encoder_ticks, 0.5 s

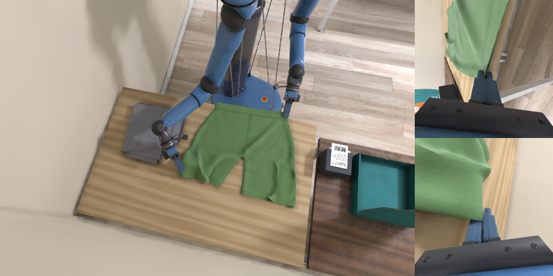R joints 77 17 79 56 -82 13, 370 -666 55, 84 -2 -53, 53 -3 84, 6. L joints -38 -22 111 11 -30 78, 391 -53 13, 62 -60 -50, -36 35 -86, 3. Torso joints 632. Base. Camera 679 -681 1280, -29 15 -94, 51 86 -2
2926,2236,2952,2686,1119,2201,6,1616,1803,3313,2168,1702,2933,3,632,0,0,2048

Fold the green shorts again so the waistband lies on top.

2931,2233,2952,2684,1132,2199,6,1616,1802,3314,2168,1701,2933,3,632,0,0,2048
